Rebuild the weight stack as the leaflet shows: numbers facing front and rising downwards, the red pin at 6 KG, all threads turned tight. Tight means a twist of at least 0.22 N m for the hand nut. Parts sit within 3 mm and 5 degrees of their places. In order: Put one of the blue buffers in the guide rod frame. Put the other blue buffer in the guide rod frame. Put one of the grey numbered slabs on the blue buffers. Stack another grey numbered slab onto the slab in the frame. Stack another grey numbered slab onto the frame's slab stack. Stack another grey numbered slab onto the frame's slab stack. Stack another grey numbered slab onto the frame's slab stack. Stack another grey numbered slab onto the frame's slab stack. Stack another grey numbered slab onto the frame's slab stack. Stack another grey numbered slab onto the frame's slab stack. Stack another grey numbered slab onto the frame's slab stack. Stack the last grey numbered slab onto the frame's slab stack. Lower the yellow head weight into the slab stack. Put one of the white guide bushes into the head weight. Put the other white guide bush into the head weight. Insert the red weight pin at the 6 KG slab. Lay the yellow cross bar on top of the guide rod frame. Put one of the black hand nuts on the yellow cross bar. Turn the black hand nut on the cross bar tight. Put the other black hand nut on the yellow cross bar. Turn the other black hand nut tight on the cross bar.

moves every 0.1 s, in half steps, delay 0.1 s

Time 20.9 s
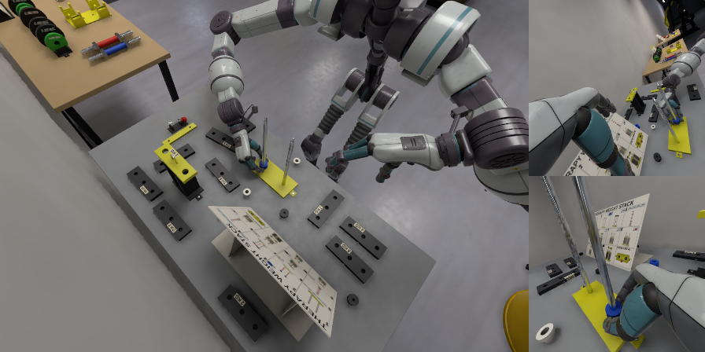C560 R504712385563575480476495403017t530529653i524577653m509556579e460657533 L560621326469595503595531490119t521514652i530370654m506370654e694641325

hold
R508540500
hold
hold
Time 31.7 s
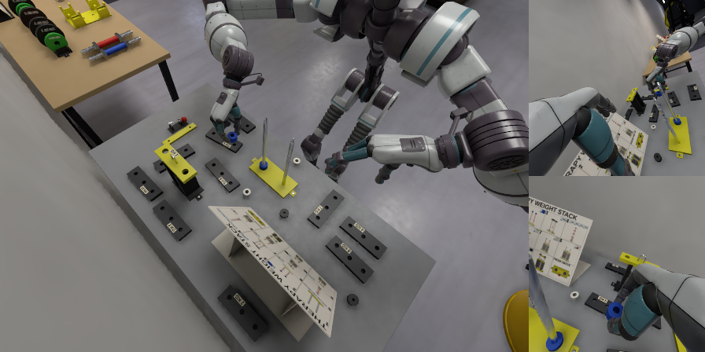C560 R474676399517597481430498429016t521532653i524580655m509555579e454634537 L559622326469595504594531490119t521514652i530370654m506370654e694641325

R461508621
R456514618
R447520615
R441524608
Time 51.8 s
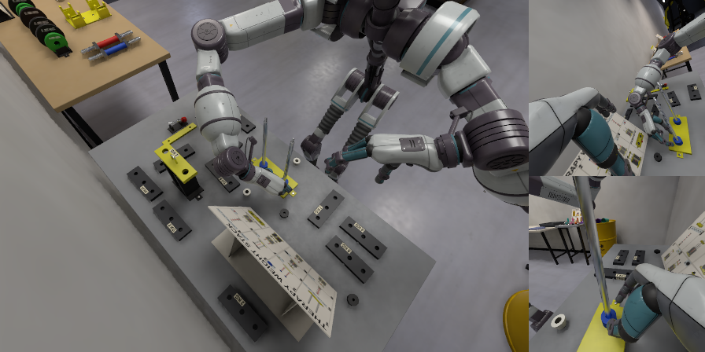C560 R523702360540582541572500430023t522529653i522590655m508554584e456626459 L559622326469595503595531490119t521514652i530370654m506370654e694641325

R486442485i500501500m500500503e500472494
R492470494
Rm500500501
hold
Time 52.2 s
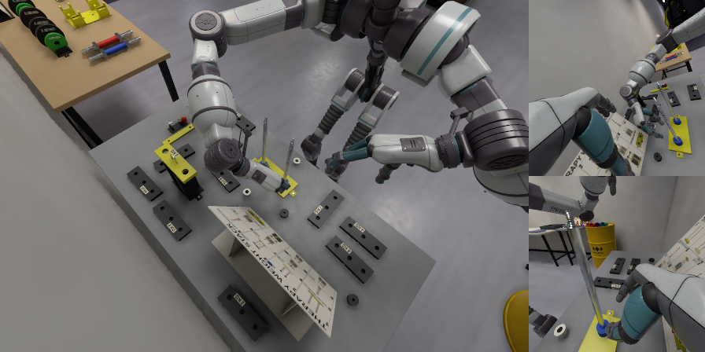C560 R520688356540582541572500430030t521523653i522592655m508554593e455619457 L560622326469595503595531490119t521514652i530370654m506370654e694641325

hold
hold
R500500500t500497501i500505501m500501504
Rt500486502i502515502m499506527
Rt501475501i505528500m497534552
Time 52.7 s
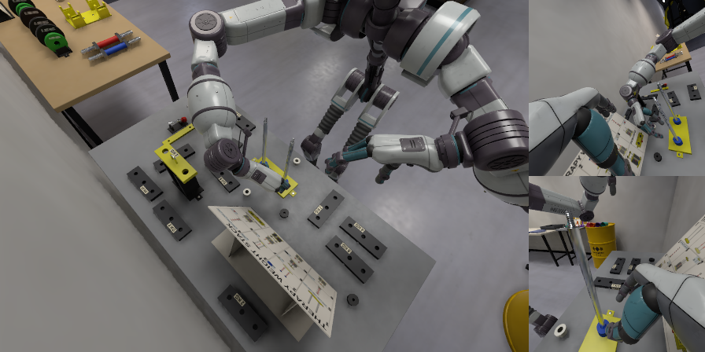C560 R520689356540582541572500430031t521522654i522594655m509554594e455620457 L560622326469595503595531490119t521514652i530370654m506370654e694641325

Rt501473499i505526499m497562553
Rt501481498i506517498m498561531
Rt500487497i504509498m501538508
Ri502505499m501518500
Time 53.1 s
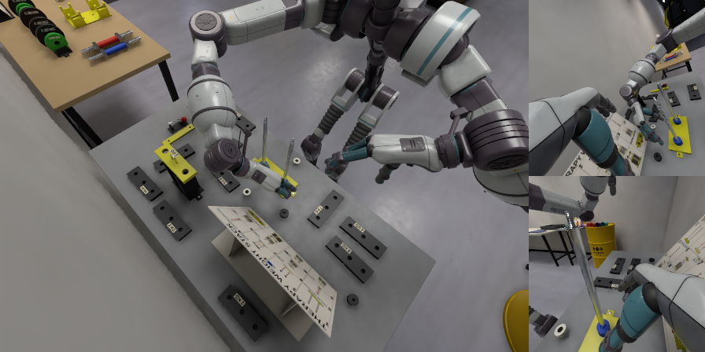C560 R520689356540582541572500430104t522493654i527624655m505610654e455620457 L559622326469595503595531490119t521514652i530370654m506370654e694641325

Ri501504499m501510500
hold
R496500501t500501501i500498501m500497500
R485494504t500505501i500494501m500492500
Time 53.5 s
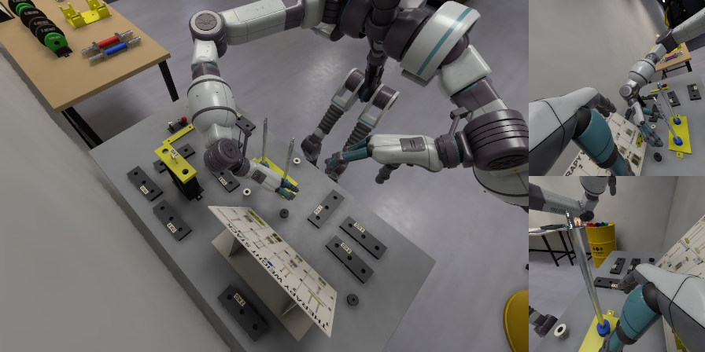C560 R520689356540582541572500430119t521487652i530630654m506629655e455620457 L559622326469595503595531490119t521514652i530370654m506370654e694641325

R467490509t500508501i500491501m500489500
R441492521t500511501i500492500m500489500e489494526
R418496533t500511501i500494499m500489500e485494535
R405498545499492502500i500494499m500489500e485496544
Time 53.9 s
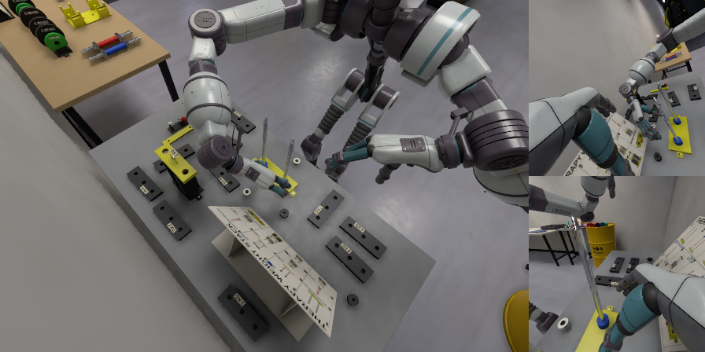C560 R513687359540582541572500430104t521494653i530619656m506618655e454619461 L560622326469595503595531490119t521514652i530370654m506370654e694641325

R402500557497484503500i500492500m500489500e487496543
R407504568493472506500t500502498i500490500m500495500e489494536
R416508578490462509500t500505499i500491500m500496500e490494532
R427508587486454510500t500508500i500497500e489492536
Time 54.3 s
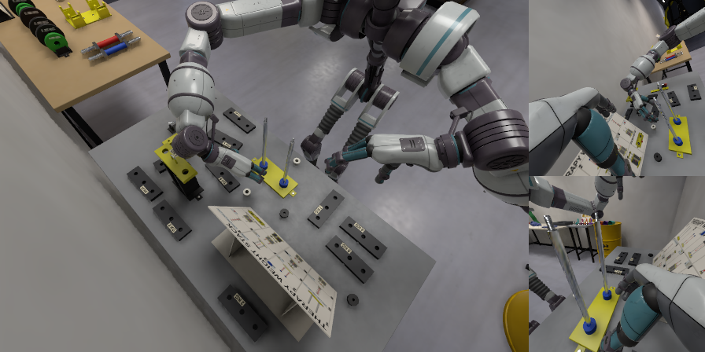C560 R492688370534585542579499438084t522502654i530609655m506605655e451618470 L559622326469595503595531490119t521514652i530370654m506370654e694641325

R435510595484448509500t499500500i500501500m500499500e488490547
R448510604484444509500t500502500i500498500m500498500e488492560
R459512611481442507500t500500499i500499500m499500500e487492566
R472512616481442505500t500504500i500498500e489492580
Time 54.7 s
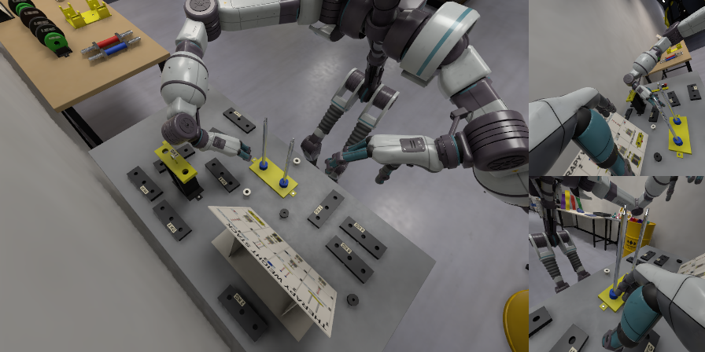C560 R477690390513591538596499470078t521507654i530606655m506603655e448617481 L559622326469595504595531490119t521514652i530370654m506370654e694641325

R486512620480440502500t500505500e491494588
R501516622481438499500i500497500m500499500e495496593
R512516623481438497500t500501500i500499500m501500500e499498600
R521516621481438493500t500501500e504504603
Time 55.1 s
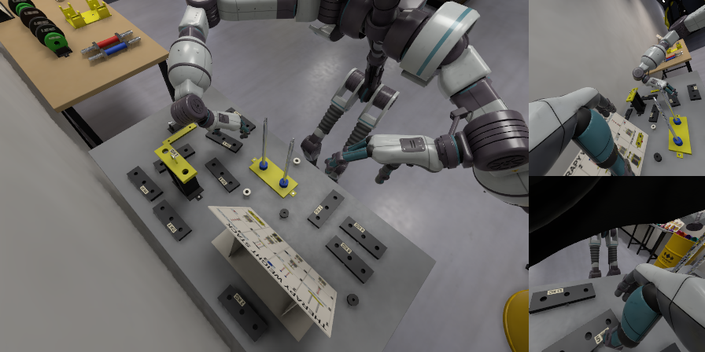C560 R472694415497597524599499514071t521512653i530603655m505603655e446616501 L559622326469595504595531490119t521514652i530370654m506370654e694641325

R531518616481440491500e509506599
R534520600484442488500e511504582
R533518582486446487500
R523516552491458490500
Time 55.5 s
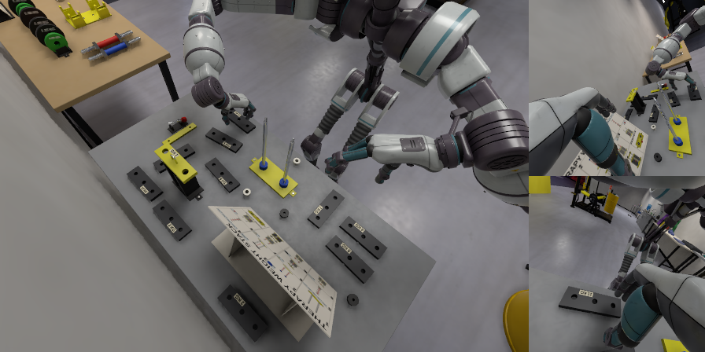C560 R477697439496600507584499555070t522512653i530603655m506603655e448616522 L559622326469595504595531490119t521514652i530370654m506370654e694641325

R511514526496472493500
R504508507498486494500
R502502501
hold
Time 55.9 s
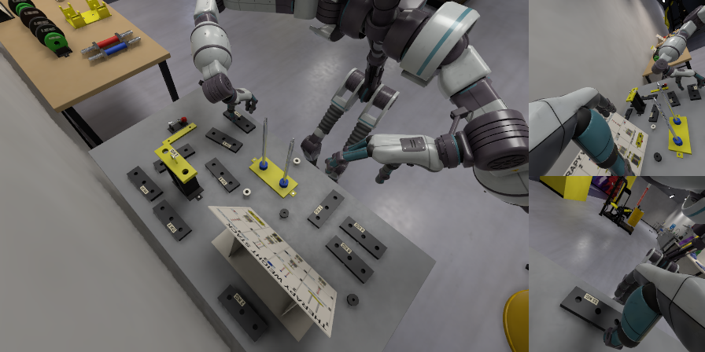C560 R480700446501600501569498572070t522513653i530603655m506603655e449618528 L560622326469595503595531490119t521514652i530370654m506370654e694641325

hold
hold
hold
R490512515
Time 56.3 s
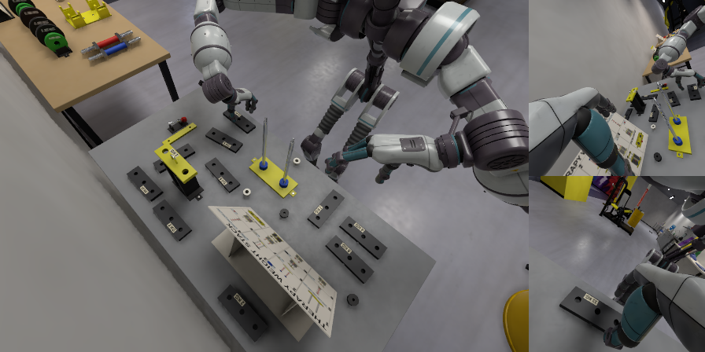C560 R481700446502600501569498572070t522513653i530603655m506603655e449618528 L560622326469595503595531490119t521514652i530370654m506370654e694641325

R480526531
R480540531
R486546518e502508508
R494542508
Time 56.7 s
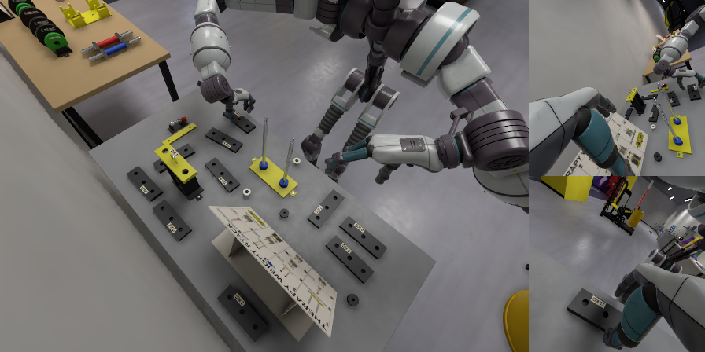C560 R477705451502600501569498572070t522513653i530603655m506603655e450619532 L560622326469595503595531490119t521514652i530370654m506370654e694641325

R498534501
R500526500
R501522502
R501512502
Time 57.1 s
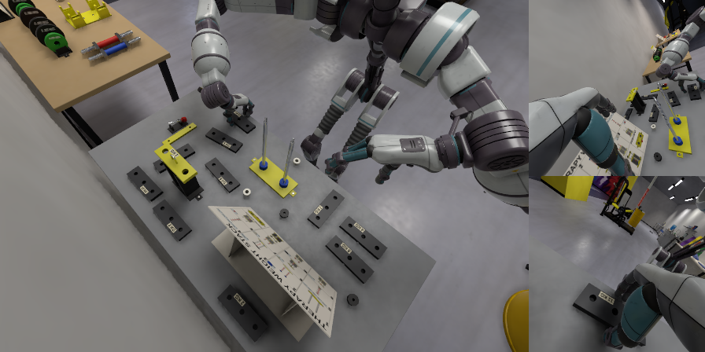C560 R477713452502600501569498572070t522513653i530603655m506603655e450621531 L560622325469595503595531490119t521514652i530370654m506370654e694641325

hold
R500504500
hold
Rt500502500i500499500m499498500
Rt500505500i500495500m499494500
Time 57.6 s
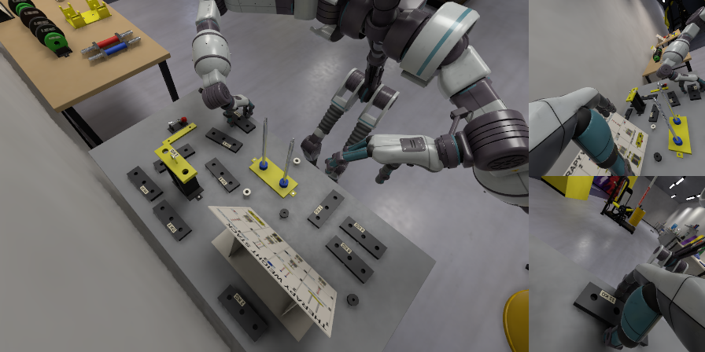C560 R477714452501600501569499572070t521512653i530603655m506603655e450622531 L560622326469595503595531490119t521514652i530370654m506370654e694641325

Rt500509500i500492500m500491500
Rt500512500i500489500m500489500
Rt500512500i500489500m500489500
Rt500511500i500488500m500500499
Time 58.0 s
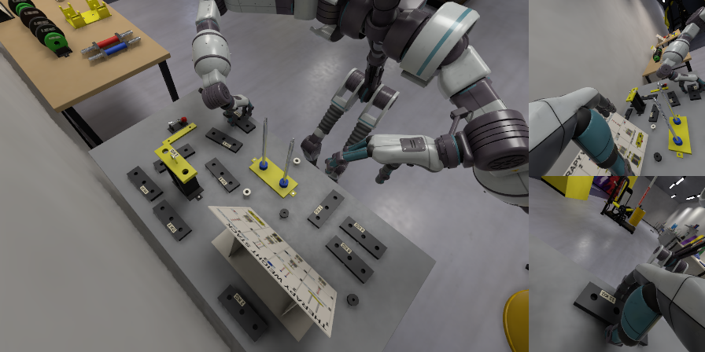C560 R477714452501600501569499572055t521519653i530594655m506594655e450622531 L560622326469595503595531490119t521514652i530370654m506370654e694641325

Rt500500499i500498499m500499499
Rt501513498i500491498m500495498
Rt502527495i500482496m500489498
Rt503537491i500476494m501487497
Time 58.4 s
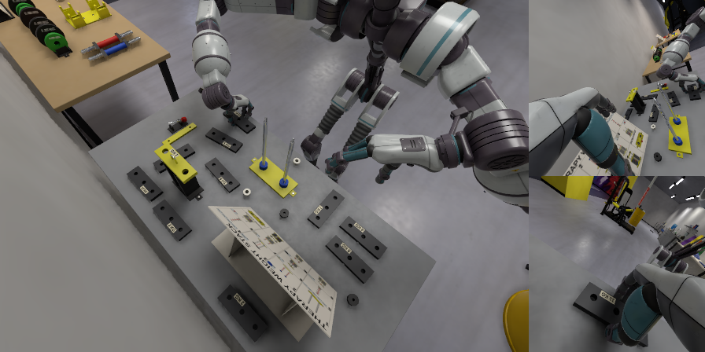C560 R477714452501600501569499572052t521520653i530592655m506593654e450622531 L560622326469595503595531490119t521514652i530370654m506370654e694641325

hold
R500502500t503537490i500475493m501486496
R500498500
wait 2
R498494501
R498486501
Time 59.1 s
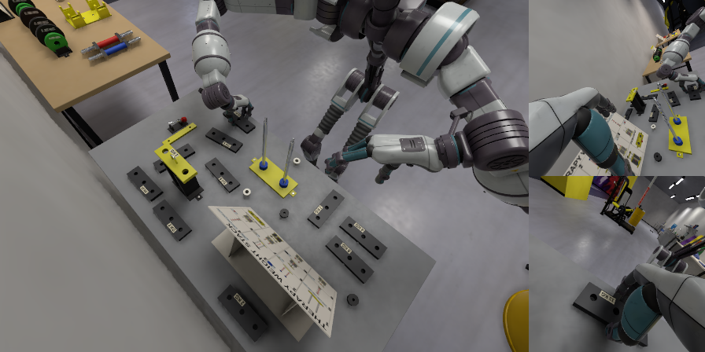C560 R477714452501600501569499572050t521522653i531591655m506592654e450622531 L559622326469595503595531490119t521514652i530370654m506370654e694641325

R500472500
R502456499
R502452499
R502452499e501480502
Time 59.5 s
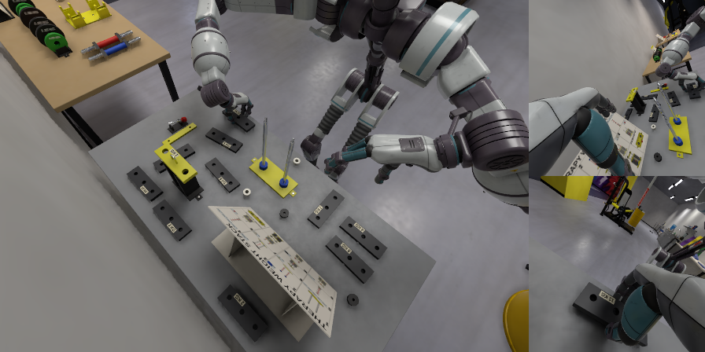C560 R476710452502600501569498572050t521521653i531591655m506592654e450621532 L559622326469595503595531490119t521514652i530370654m506370654e694641325

R502468499
hold
hold
hold
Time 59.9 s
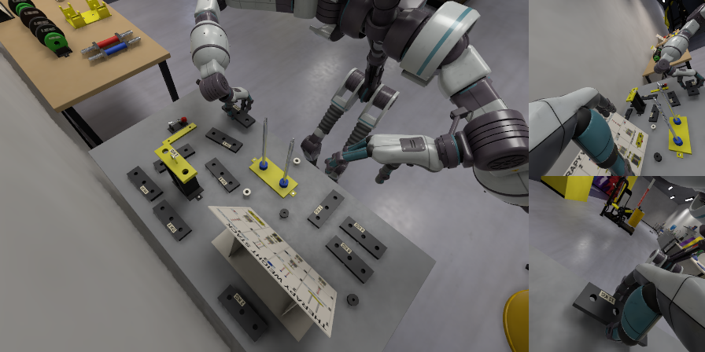C560 R477704452502600501569498572050t521521653i531591655m506592654e450618533 L559622326469595503595531490119t521514652i530370654m506370654e694641325

hold
Re498486494
Rt504537490e495466491
Re495460489
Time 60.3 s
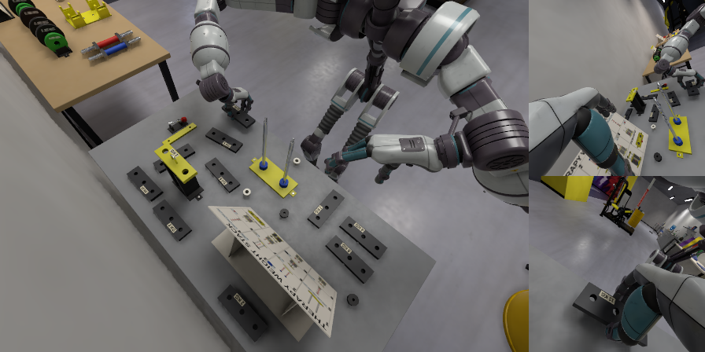C560 R477704452502600501569498572050t521521653i531591655m506592654e450617533 L559622326469595503595531490119t521514652i530370654m506370654e694641325

Re497464488
Re498460484
Re497456482
Re498458484
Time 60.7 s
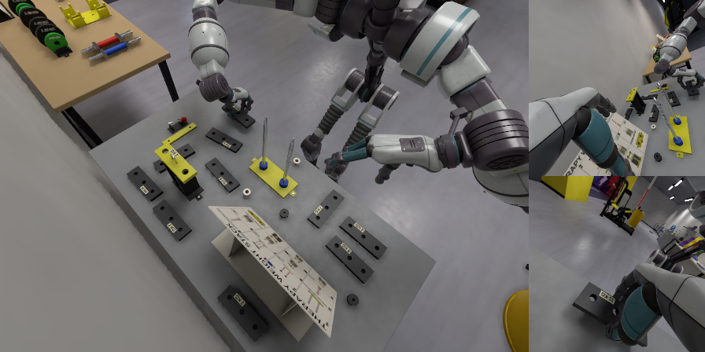C560 R476704452502600501569498572050t522521653i531591655m506592654e449609530 L559622326469595503595531490119t521514652i530370654m506370654e694641325

Re497460482 Le500502500
Re499454482
Re499452475
Re501452475 Le499500498
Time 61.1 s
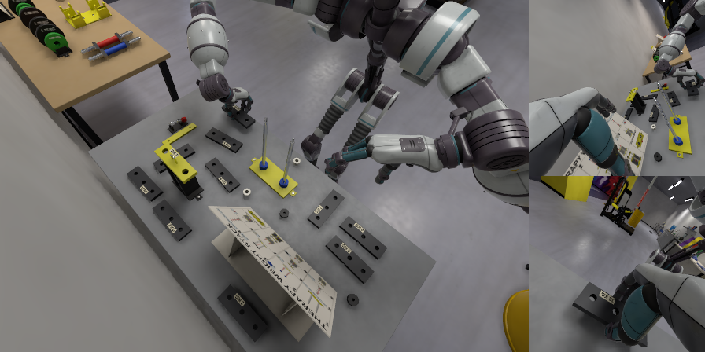C560 R477704452502600501569498572050t522521653i531591655m506592654e449601526 L559622326469595503595531490119t521514652i530370654m506370654e694641325

Re501452473
Re503452474
Re504450476
hold
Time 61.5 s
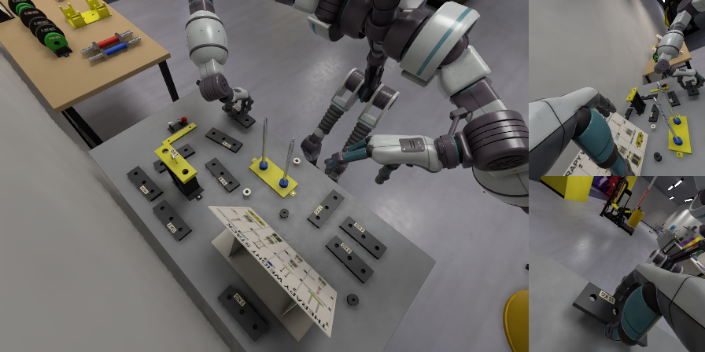C560 R477704452502600501569498572050t522521653i531591655m506592654e449592521 L559622326470595504595531490119t521514652i530370654m506370654e694641325

hold
hold
hold
hold
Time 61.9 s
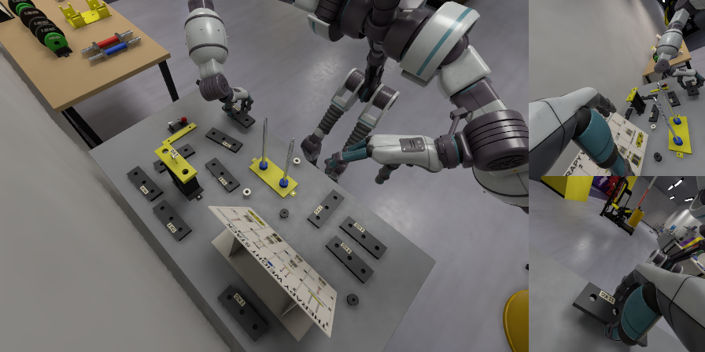C560 R476704452502600501569498572050t522521653i531591655m506591654e449589520 L559622326469595503595531490119t521514652i530370654m506370654e694641325

R507470496e502502514
R514444492e503508526
R527420484e503514532
R539408475e501518525
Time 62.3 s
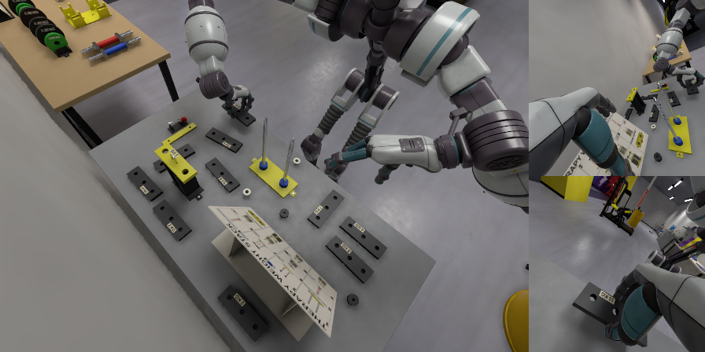C560 R478699451502600501569498572050t522521653i531591655m506591654e449590522 L559622325469595504595531490119t521514652i530370654m506370654e694641325

R546398464e499500498 Le502498499
R551398459e500472479
R552398450e502452462
R555404445e502450449
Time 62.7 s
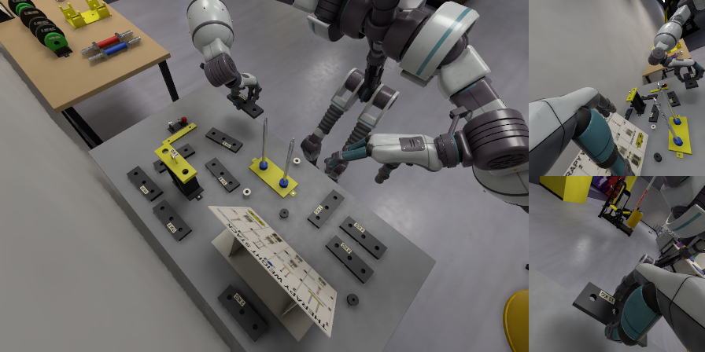C560 R487679444501600501569498572050t522521653i531591655m506591654e450589523 L559622326469595503595531490119t521514652i530370654m506370654e694641325

R554406441e505448443
R551408438e507446438
R549412432e510450431
R549416424e512452424
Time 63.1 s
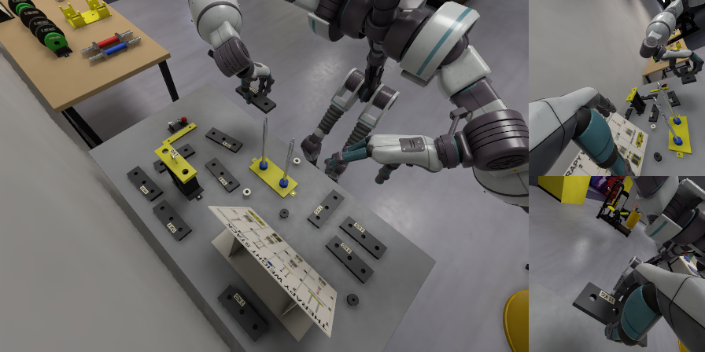C560 R498659432501600502569498572050t522521653i531591655m506591654e451578510 L559622326470595503595531490119t521514652i530370654m506370654e694641325

R548420418498502499500e517452420
R544426413e520454417
R541432408e525458410
R537438402e527466405
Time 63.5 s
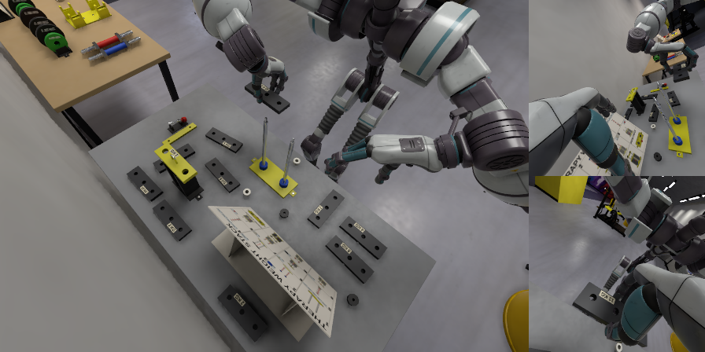C560 R508643415501600501569498572050t522521653i531591655m506591654e454568493 L559622326470595503595531490119t521514652i530370654m506370654e694641325

R531450396e531472402
R525460391498502501500e535478401
R518474395e532490408
R511488406e529500417
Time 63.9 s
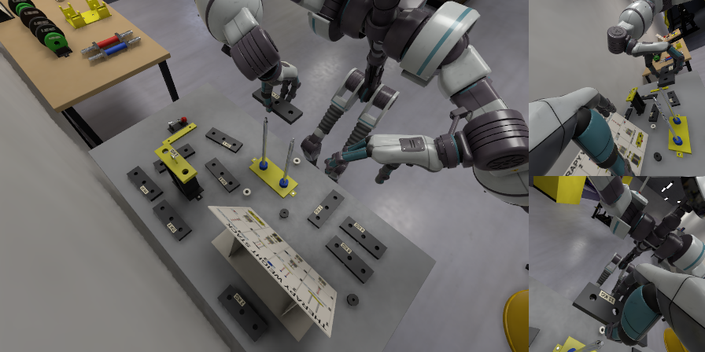C560 R515633393502600501570498572050t522521653i531591655m506591654e461562471 L559622326470595503595531490119t521514652i530370654m506370654e694641325

R503502429e523502440
R498510455496502501500e513506463
R497508480e504508484
Re501500498
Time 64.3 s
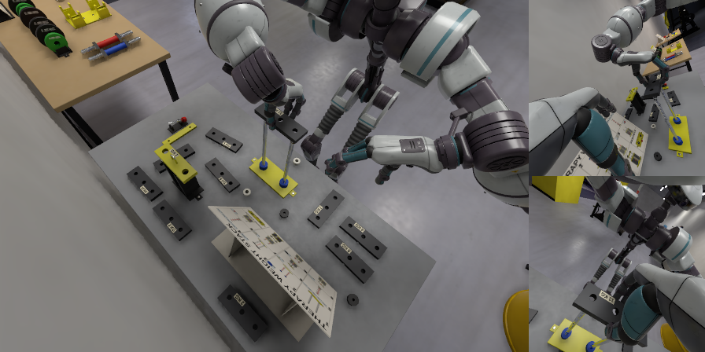C560 R517634376502600501570498571050t522521653i531591655m506591654e465563457 L559622325470595504595531490119t521514652i530370654m506370654e694641325

hold
R501494502
hold
hold
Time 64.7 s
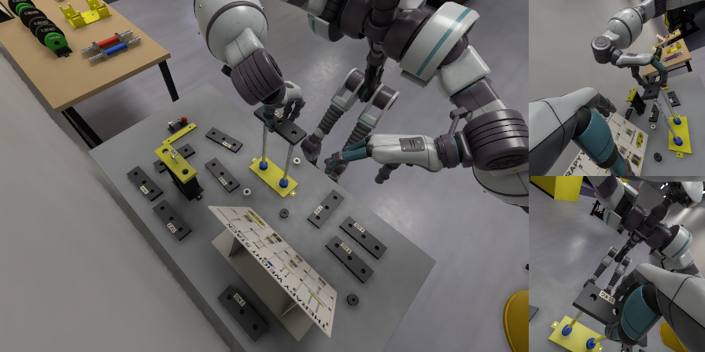C560 R517634376501600500571499571050t522521653i531591655m506591654e465564457 L559622326469595503595531490119t521514652i530370654m506370654e694641325

hold
hold
hold
hold
R502492501
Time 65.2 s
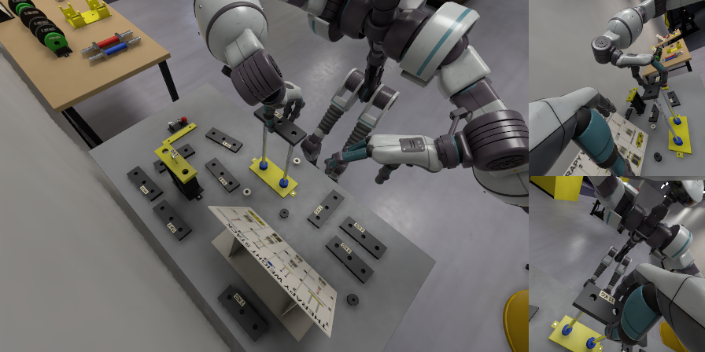C560 R517634376501600500571499571050t522521653i531591655m506591654e465564457 L559622326469595503595531490119t521514652i530370654m506370654e694641325

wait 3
R501502504500498500500e501498498
R502512506e501502496
R503518503501498502500e499506496
R501520502e498510494
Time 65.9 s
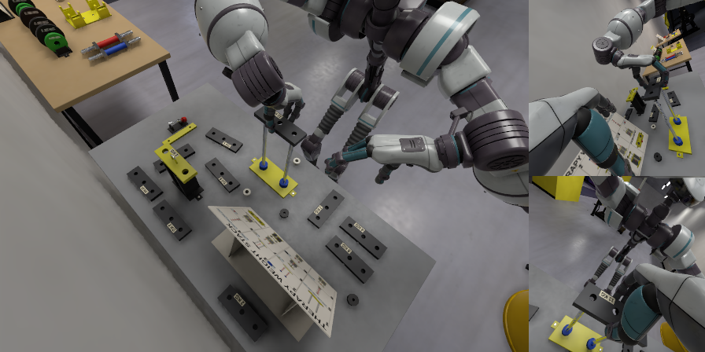C560 R517636376501600500570499571050t522521653i531591655m506591654e465564457 L559622326469595503595531490119t521514652i530370654m506370654e694641325

R500516500e499506496
R501514502e499506496
R502508501m500487497e499506496
R502506501e499504498
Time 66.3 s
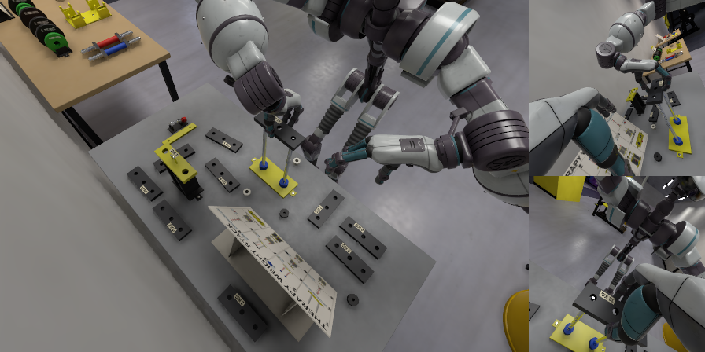C560 R517641376501600500570499572050t522521653i531591655m506591654e465566456 L559622325469595503595531490119t521514652i530370654m506370654e694641325

R501502502e500500500
Re501496502
hold
hold
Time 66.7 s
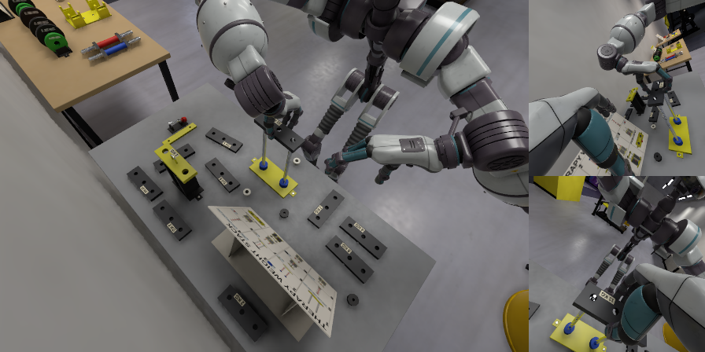C560 R517643376501600500570499572050t522521653i531591655m506591655e465567455 L559622325469595504595531490119t521514652i530370654m506370654e694641325

hold
R502516501
R502540501e495522491
R501564502e494530487
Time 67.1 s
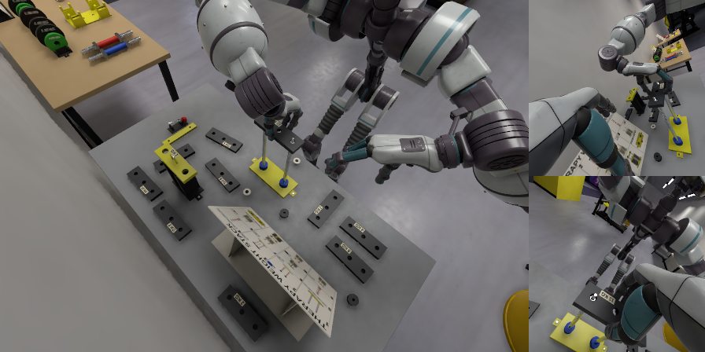C560 R517646376500600500570500572050t522521653i531591655m506591655e464568455 L559622326469595503595531490119t521514652i530370654m506370654e694641325

R501574502e492536488
R501576502499500498500e492538488
R501576502e494540485
R501576502e496538485
